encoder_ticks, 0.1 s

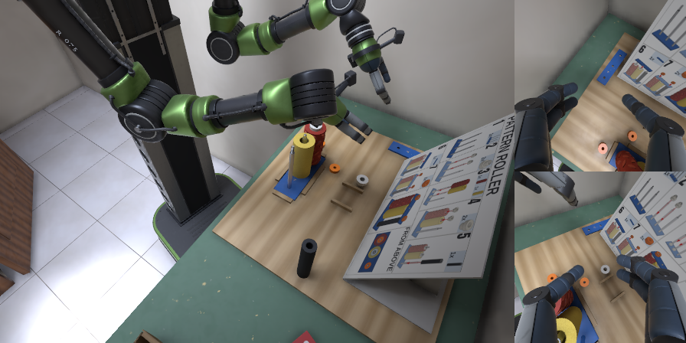R joints -34 19 92 49 -100 44, 501 212 206, 33 62 -71, 94 -28 19, 46, tips 0 -32 146, 12 31 147, -12 31 146. L joints 29 -11 132 33 -81 95, 470 385 210, 44 37 -82, 64 -77 0, 63, tips 0 41 145, 12 -40 146, -12 -40 146. Torso joints 737. Base. Camera 737 -283 687, -48 40 -78, 67 74 -4
1666,2267,3099,2606,910,2551,46,0,-32,146,12,31,147,-12,31,146,2375,1920,3547,2429,1132,3126,63,0,41,145,12,-40,146,-12,-40,146,737,0,0,2048

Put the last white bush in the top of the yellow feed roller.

1678,2297,2941,2599,979,2439,46,0,-32,145,12,32,147,-12,31,146,2376,1919,3547,2429,1131,3125,63,0,41,145,12,-40,146,-12,-41,146,737,0,0,2048
